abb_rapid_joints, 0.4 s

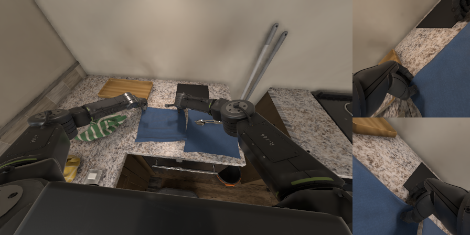R joints 72 -4 -112 45 51 -44 75, 635 40 926, -1 0 -100, 100 5 -1, 44, tips 12 11 105, 17 69 106, 3 68 105, -10 68 102, -23 70 92. L joints 60 45 -87 74 46 -35 44, 616 271 925, 2 0 -100, -99 10 -2, 4, tips 13 -33 102, 18 -49 104, 3 -51 104, -11 -49 102, -23 -51 92. Torso joints 882. Base. Head 6 54. Camera 125 9 1542, 58 6 -81, 10 -100 0
T_ROB_R: MoveAbsJ [72.2,-3.5,-112.5,45.4,51.4,-44.2,74.5], vmax, fine, tool0;
T_ROB_R: g_MoveTo 44.4;
T_ROB_R: Set_thumb [12.4,11.5,104.7];
T_ROB_R: Set_index [17.4,68.8,105.7];
T_ROB_R: Set_middle [3.3,68.0,105.2];
T_ROB_R: Set_ring [-10.5,68.3,102.4];
T_ROB_R: Set_little [-22.7,70.2,91.9];
T_ROB_L: MoveAbsJ [59.9,44.9,-86.9,73.5,46.2,-34.8,43.9], vmax, fine, tool0;
T_ROB_L: g_MoveTo 4.5;
T_ROB_L: Set_thumb [13.4,-33.2,101.6];
T_ROB_L: Set_index [17.6,-49.0,103.8];
T_ROB_L: Set_middle [3.2,-51.4,104.0];
T_ROB_L: Set_ring [-10.7,-49.4,102.3];
T_ROB_L: Set_little [-22.7,-51.0,91.9];
Set_torso [881.5];
Set_base [0.0,0.0,0.0];
Set_head [5.7,54.3];

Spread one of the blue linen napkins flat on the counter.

T_ROB_R: MoveAbsJ [71.8,-3.9,-112.5,44.4,51.7,-43.9,73.9], vmax, fine, tool0;
T_ROB_R: g_MoveTo 43.5;
T_ROB_R: Set_thumb [13.0,13.2,103.6];
T_ROB_R: Set_index [17.4,68.2,104.8];
T_ROB_R: Set_middle [3.3,70.5,105.6];
T_ROB_R: Set_ring [-10.4,68.5,102.4];
T_ROB_R: Set_little [-22.6,70.1,91.9];
T_ROB_L: MoveAbsJ [59.8,44.8,-86.9,73.4,46.2,-34.7,43.9], vmax, fine, tool0;
T_ROB_L: g_MoveTo 6.1;
T_ROB_L: Set_thumb [12.5,-30.6,103.8];
T_ROB_L: Set_index [17.1,-48.5,104.4];
T_ROB_L: Set_middle [3.2,-50.0,104.0];
T_ROB_L: Set_ring [-10.7,-45.6,102.3];
T_ROB_L: Set_little [-22.8,-47.3,91.9];
